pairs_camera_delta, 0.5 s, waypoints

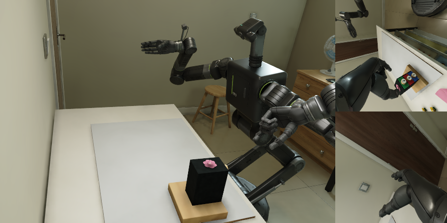R -85 -340 1397, -65 29 -71, -76 -22 61, 96, tips 15 -12 123, 21 106 124, 4 106 125, -13 107 122, -28 104 102. L 289 89 805, -73 68 -8, 30 21 -93, 40, tips 15 -10 124, 16 -85 126, 6 -43 74, -10 -40 66, -21 -39 60. Base. Camera 1484, 10 -89 -44

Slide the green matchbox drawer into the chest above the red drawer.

done
